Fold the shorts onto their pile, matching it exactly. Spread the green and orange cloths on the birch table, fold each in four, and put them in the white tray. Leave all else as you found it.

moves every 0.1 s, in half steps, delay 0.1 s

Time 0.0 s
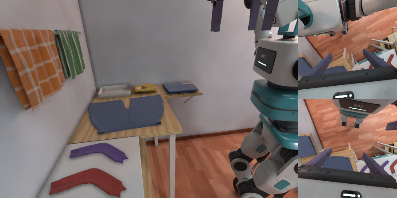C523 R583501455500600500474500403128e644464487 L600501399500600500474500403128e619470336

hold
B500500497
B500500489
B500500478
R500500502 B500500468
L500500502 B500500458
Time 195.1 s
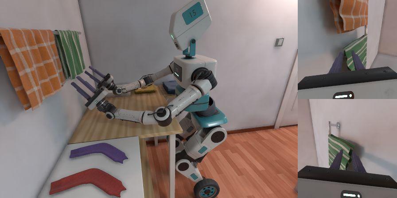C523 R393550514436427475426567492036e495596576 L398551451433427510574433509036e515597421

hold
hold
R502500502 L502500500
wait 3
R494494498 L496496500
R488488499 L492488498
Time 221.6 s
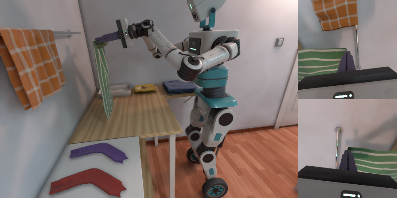C523 R425503525405516472516599502002e519539596 L433504459401516506484401498002e542534408

R440502497 L438502495
R442500497 L442502497
R444502497 L446500498500500498500
R448502498 L448500496
R452502498 L452500496
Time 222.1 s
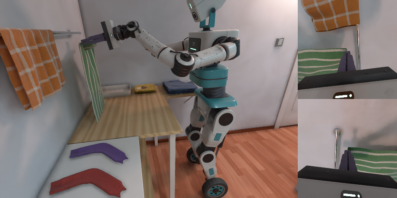C523 R408504524405517472517599502002e516534588 L416505457402517506483401498002e536531417

R456500496 L456502498
R464500498 L464500498
R480498499 L480498499
hold
hold
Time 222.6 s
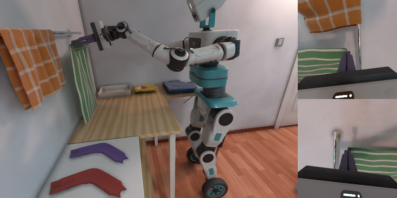C523 R397505524405517472517599502002e515529581 L405505456402517506483401498002e532527423

R502500500500500498500
hold
hold
hold
L500500500
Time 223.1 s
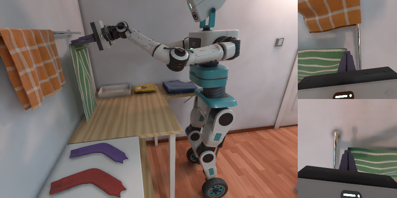C523 R397505524406517472517598502002e515529581 L405505457402517506483401498002e532527424

hold
hold
hold
hold
hold
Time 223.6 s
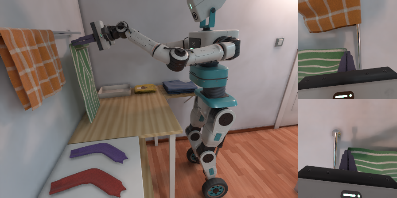C523 R397505524406517472517598502002e515529581 L405505457402517506483401498002e532527424

hold
hold
hold
hold
hold
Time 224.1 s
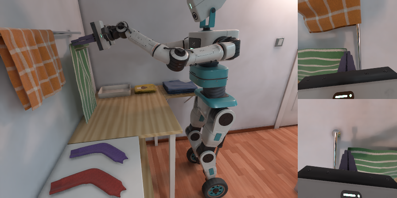C523 R397505523406517472517598502002e515529581 L405505457402517506483401498002e532527424

hold
hold
hold
hold
hold
